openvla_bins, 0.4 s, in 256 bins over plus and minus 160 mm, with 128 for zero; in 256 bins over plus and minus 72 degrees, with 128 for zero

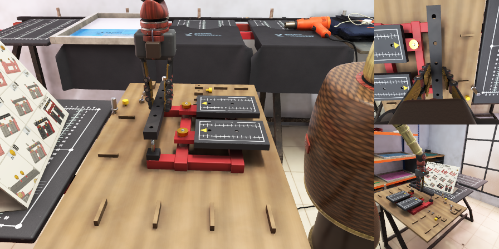R -72 -60 788, 1 87 50, -100 -2 6, 30. Camera 461, -1 -87 -50

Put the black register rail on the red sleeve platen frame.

129 132 130 128 128 128 40
